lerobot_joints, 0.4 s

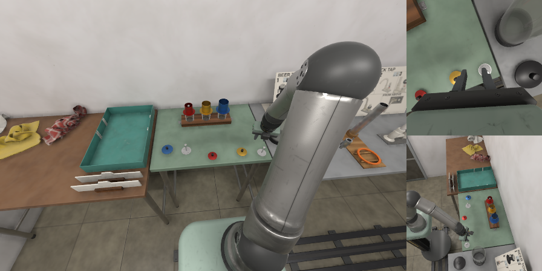R joints 25 25 1 120 4 20 -10, 488 -196 105, 25 -8 -96, -31 -95 0, 34. Torso joints 516. Base. Camera 9 142 724, 64 -6 -76, -9 -100 0
{"j1.pos": 25.1, "j2.pos": 24.9, "j3.pos": 0.8, "j4.pos": 120.5, "j5.pos": 4.3, "j6.pos": 19.5, "j7.pos": -10.0, "grip.pos": 31, "t1.pos": 516.1, "forward.pos": 0.0, "left.pos": 0.0, "turn_left.pos": 0.0}

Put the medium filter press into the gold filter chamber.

{"j1.pos": 31.3, "j2.pos": 26.4, "j3.pos": 2.4, "j4.pos": 121.8, "j5.pos": 5.4, "j6.pos": 17.1, "j7.pos": -14.8, "grip.pos": 31, "t1.pos": 516.1, "forward.pos": 0.0, "left.pos": -0.1, "turn_left.pos": 0.0}
